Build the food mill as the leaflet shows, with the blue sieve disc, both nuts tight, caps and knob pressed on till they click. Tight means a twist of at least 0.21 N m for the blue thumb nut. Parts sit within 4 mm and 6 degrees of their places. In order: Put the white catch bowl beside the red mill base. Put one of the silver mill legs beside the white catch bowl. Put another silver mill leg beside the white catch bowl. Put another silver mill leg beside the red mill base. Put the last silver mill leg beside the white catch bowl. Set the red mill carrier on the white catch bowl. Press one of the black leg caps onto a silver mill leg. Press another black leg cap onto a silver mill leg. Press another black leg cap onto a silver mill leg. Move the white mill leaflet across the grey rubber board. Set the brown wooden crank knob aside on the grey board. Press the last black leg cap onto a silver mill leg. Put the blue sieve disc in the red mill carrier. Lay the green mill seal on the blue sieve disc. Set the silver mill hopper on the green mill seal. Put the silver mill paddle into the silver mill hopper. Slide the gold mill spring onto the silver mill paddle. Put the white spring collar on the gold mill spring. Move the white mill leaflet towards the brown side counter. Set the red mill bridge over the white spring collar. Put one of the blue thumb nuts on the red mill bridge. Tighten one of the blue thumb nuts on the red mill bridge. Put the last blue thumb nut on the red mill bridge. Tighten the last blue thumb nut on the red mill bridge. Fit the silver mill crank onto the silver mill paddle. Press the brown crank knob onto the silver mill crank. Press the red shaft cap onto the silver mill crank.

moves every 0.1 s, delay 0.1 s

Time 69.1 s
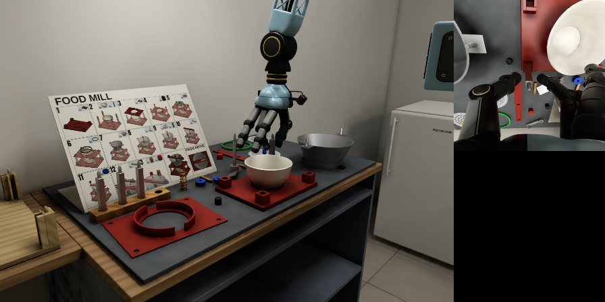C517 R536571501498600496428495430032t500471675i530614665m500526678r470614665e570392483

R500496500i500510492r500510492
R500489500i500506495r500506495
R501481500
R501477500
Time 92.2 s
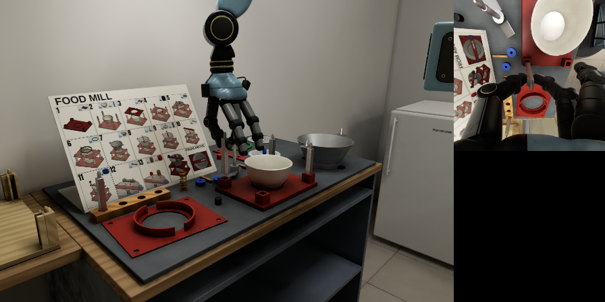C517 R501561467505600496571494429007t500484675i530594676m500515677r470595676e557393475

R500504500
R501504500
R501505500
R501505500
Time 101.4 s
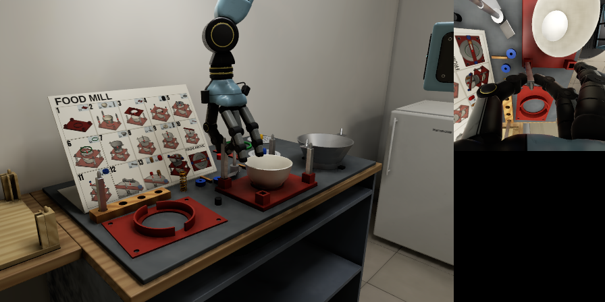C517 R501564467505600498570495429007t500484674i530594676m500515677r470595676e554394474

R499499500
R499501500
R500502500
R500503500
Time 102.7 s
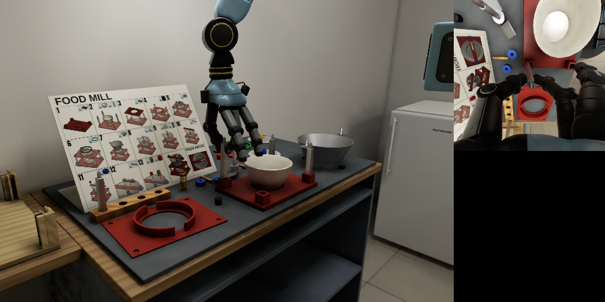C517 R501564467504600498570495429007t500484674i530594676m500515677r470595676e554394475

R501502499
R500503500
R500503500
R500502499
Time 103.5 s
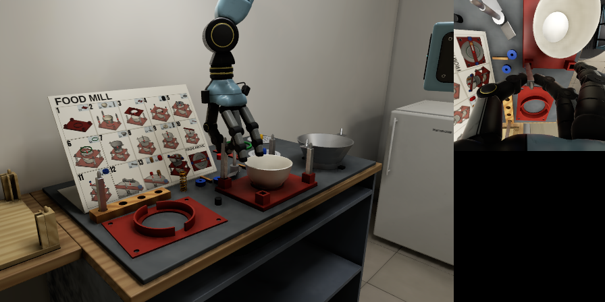C517 R501564468504600498570495429007t500485674i530594676m500515677r470595676e555394475

hold
R501501500
R500503500
R500503500
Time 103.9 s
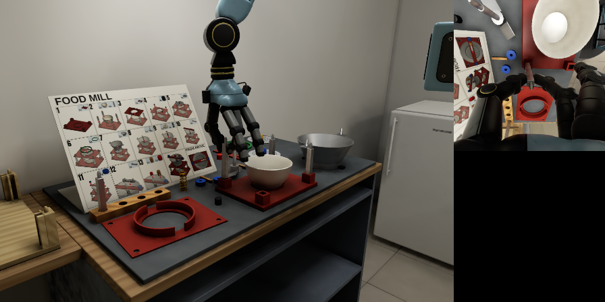C517 R501564467504600498570495429007t500485674i530594676m500515677r470595676e555394475

R500503500
R500502501
R501501500t500519492m500471486
R501501499
R501500498
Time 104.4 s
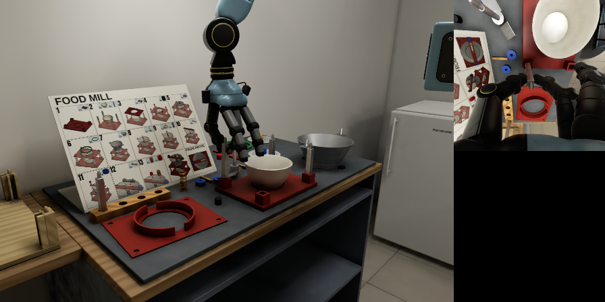C517 R501564467505600498570495429007t500485674i530594676m500515677r470595676e555394475

R500500498
hold
R499501500
R500502500
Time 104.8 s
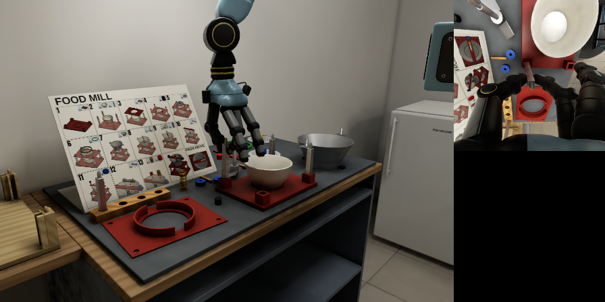C517 R501564467504600498570495429007t500485675i530594676m500516677r470595676e554394474

hold
R501502501
R500502501
R500501499
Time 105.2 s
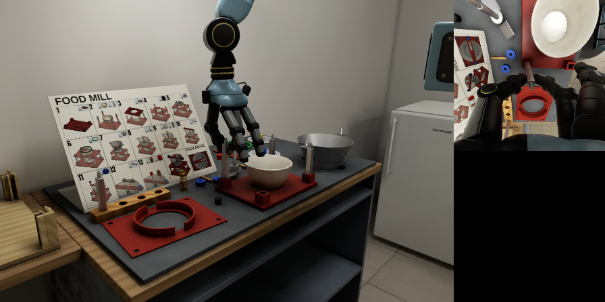C517 R501564467504600498570495429007t500485675i530594676m500516677r470595676e554394474

R499501498
R499500499
R499499499
R499500500
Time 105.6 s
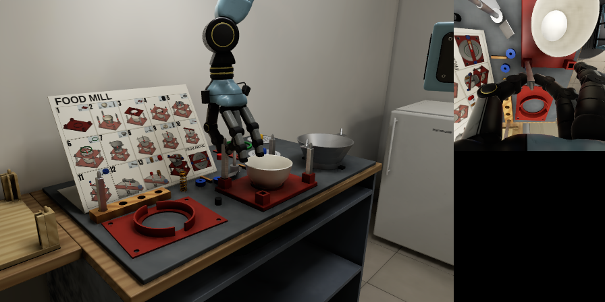C517 R501564466505600498570495429007t500485675i530594676m500516677r470595676e554394474

R499501500
R500502501
R500503500
R501504500
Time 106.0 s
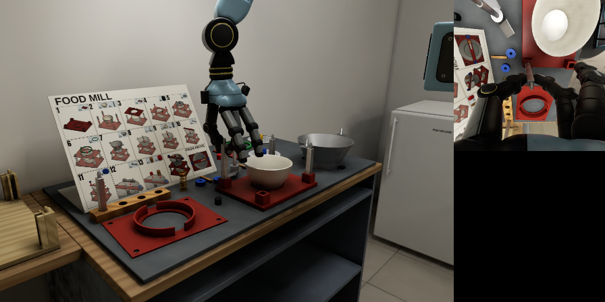C517 R501564466505600498570495429007t500485675i530594676m500516677r470595676e554394474

hold
R500501500
R500501500
R500502500
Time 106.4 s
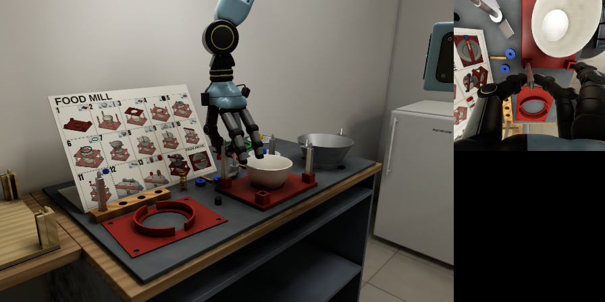C517 R501565466505600498570495429007t500485675i530594676m500515677r470595676e553395474

R500503500
R500503500499500500500
R500503500
R501503501
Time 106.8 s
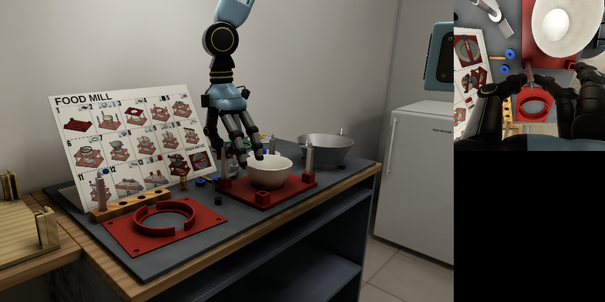C517 R501567466505600497570495429007t500485675i530594676m500515677r470595676e553396475

R500503500
R500503499500499499500
R500503500
R500503500500500500500
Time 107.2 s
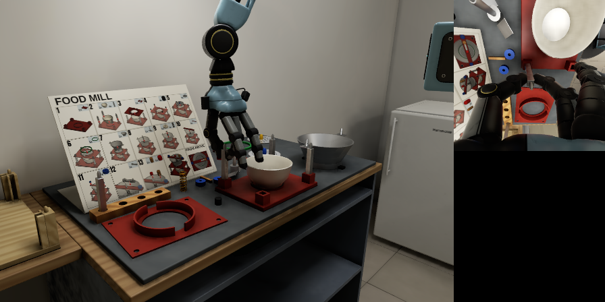C517 R501568466505600497571494430007t500485675i530594676m500515677r470595676e552397476

R501503500
R501503500
R500503500
R500503499
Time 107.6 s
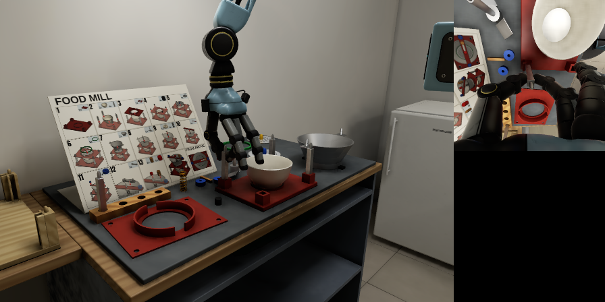C517 R501569466505600497571494430007t500485675i530594676m500515677r470595676e551398476

R500503499
hold
R501503500
R501504500
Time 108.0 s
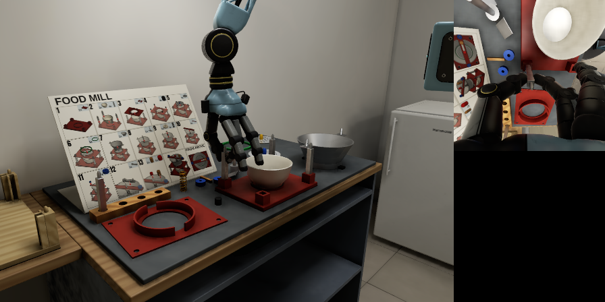C517 R501570466505600497571494430007t500485675i530594676m500515677r470595676e551399476

hold
R500503499
hold
hold
R500500500
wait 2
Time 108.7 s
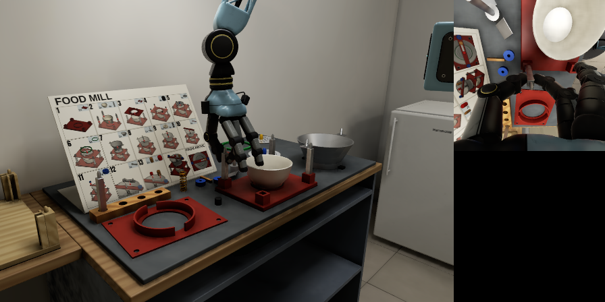C517 R501570466505600497571494430007t500485675i530594676m500515677r470595676e551399476

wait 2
Rt500516492m500475488
Rt500507497m500489496
Rt500499500m500500501
Rm500501500
Rt500499500
Rm500500499
Rt500498500m500502500
Rt500493500i500507497m500506500r500507497
Rt500488500i500516491m500510500r500518490
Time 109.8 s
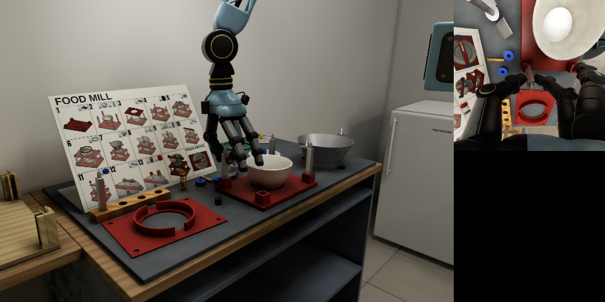C517 R501570466505600497571494430014t500482675i530594676m500519678r470595676e551399476

Ri500517491m500507500r500520488
Rt500494500i500516490r500518488
Ri500514490r500513490
Ri500512491r500509493
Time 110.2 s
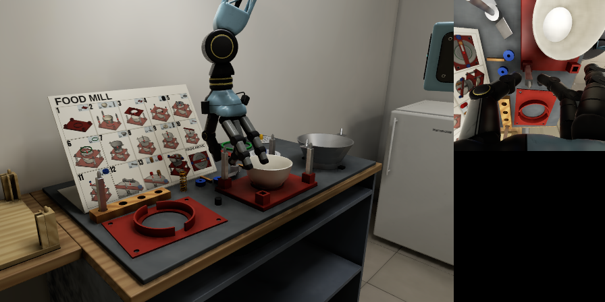C517 R501570466505600497571494430031t500471675i530614666m500526678r470617663e551399476

R500493500i500509493r500506495
R500485500
R500478500
R499476499
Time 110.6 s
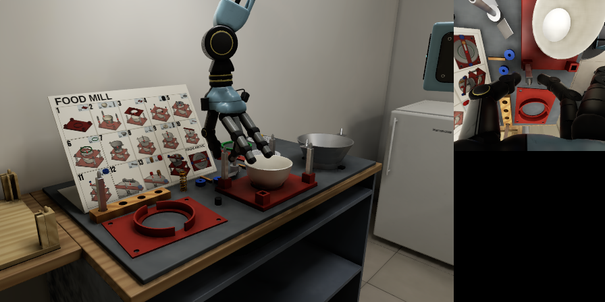C517 R501566466505600497571494430031t500471675i530624657m500526678r470624658e554395475

R487483493
R471494484
R459500478
R454501475
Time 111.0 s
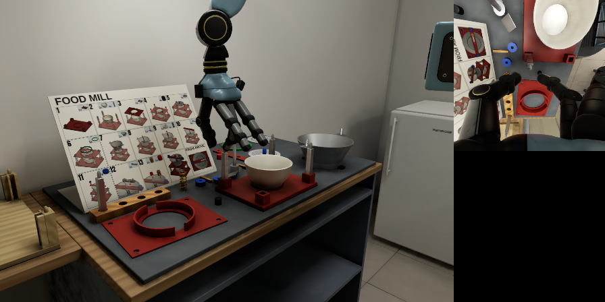C517 R493560462505600497571494430031t500471675i530625657m500526678r470624657e550395472

R454500475
R454499475500500501500
R453500474
R454500475
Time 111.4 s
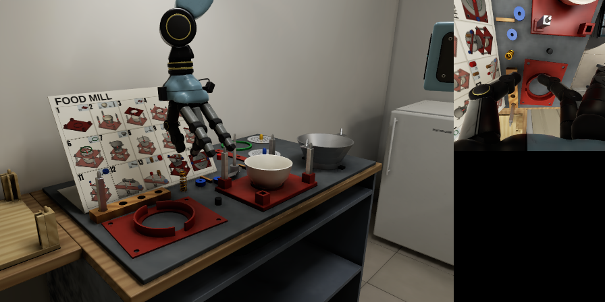C517 R473560451505600497571494430031t500471675i530625657m500526678r470624657e538402466

R454500475
R454500475499500501500
R454500475
R454500476
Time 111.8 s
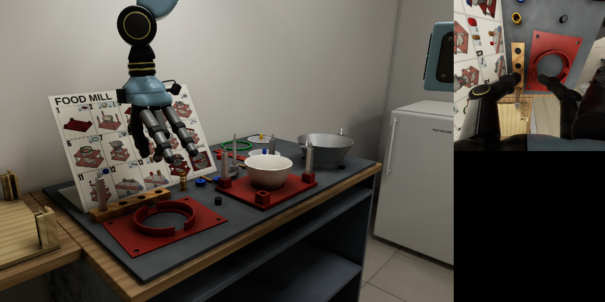C517 R453560439505600496571493430031t500471675i530625657m500526678r470624657e527410460

R457500477
R462500479
R472501484
R481503490
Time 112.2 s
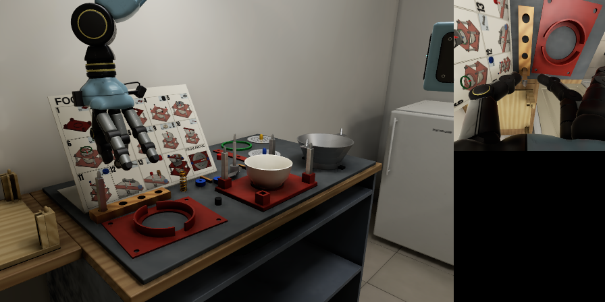C517 R437560430505600496571493430031t500471675i530625657m500526678r470624657e520417454

R491504495
hold
R500500500500500501500
hold
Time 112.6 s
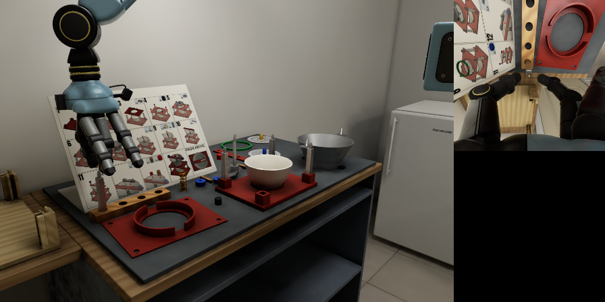C517 R432562427505600496571493430032t500471675i530625657m500526678r470624657e516420451

R500500500
hold
hold
R500507500
R499515499t500503500m500496500
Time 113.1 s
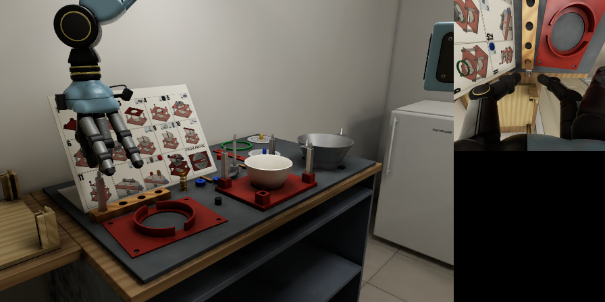C517 R432561427504600496571494430032t500471675i530625657m500526678r470624657e516420452

R499521499500499500500
R500521500
R500517501t500503499i500499500m500494498r500499501
R500513500t500499501i500500499m500499500r500501500
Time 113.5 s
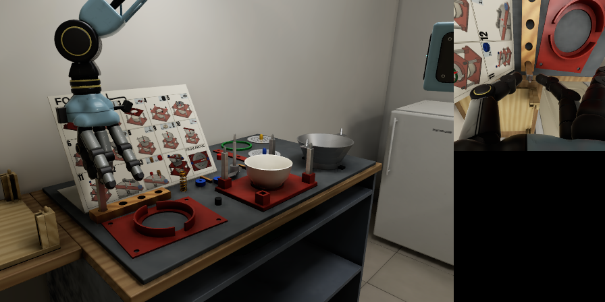C517 R432570427505600496571494430025t500474675i530624657m500523678r470624657e513427451

R500507500t500501500i500500499m500497499
Rt500507499i500496503m500489497r500495504
Rt500501501i500501500m500502501r500499500
Rt500500501i500501500r500503497
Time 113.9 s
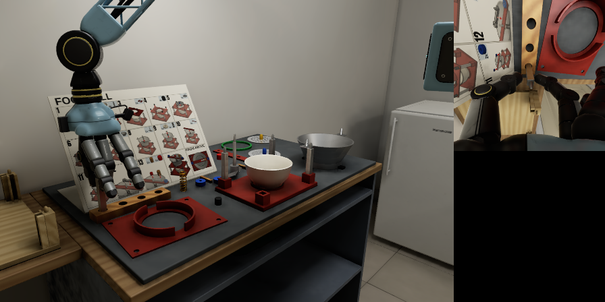C517 R431573427504600496571494430020t500475675i530623658m500518676r470623659e513428451

Ri500502498r500505496
Rr500505496
Rt500501500i500501499m500499500r500504497
Rt500505500m500495500
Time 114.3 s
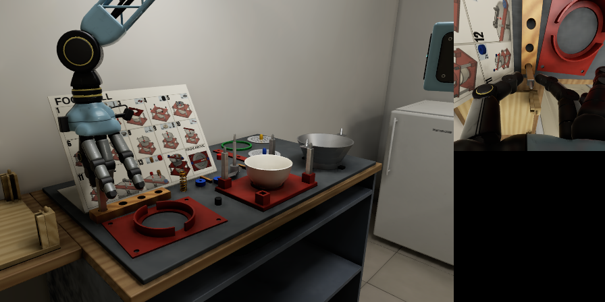C517 R431573427504600496571494430023t500476676i530624657m500522678r470623659e513428451

hold
Rt500505500m500495500
Rt500505500m500495500
Rt500505500m500495500
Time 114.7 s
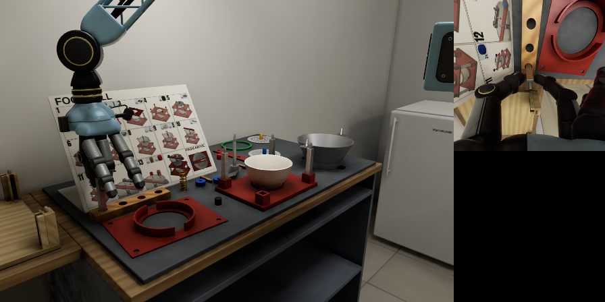C517 R431573427504600496571494430014t500480676i530625656m500517678r470624657e513428451

Rt500502499m500496499
Rt500509496i500495505m500485493r500495504
Rt500517492i500493506m500474486r500493506
Rt500520490i500493506m500470484r500493506
